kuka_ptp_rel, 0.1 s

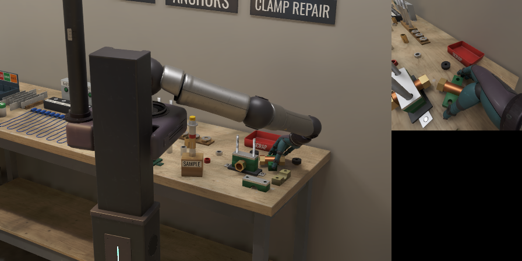R joints 68 109 76 43 -43 60 -53, 562 -286 27, -14 45 -88, 96 29 0, 96, tips 15 -12 123, 21 106 124, 4 106 125, -12 107 122, -28 104 102. Torso joints 843. Base. Camera -1503 -717 969, 88 31 -37, 34 -94 0

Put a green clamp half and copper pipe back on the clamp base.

PTP_REL {A1 0.07, A2 -0.01, A3 -0.05, A4 0.14, A5 0.00, A6 -0.06, A7 0.03}
GRIP(95.8)
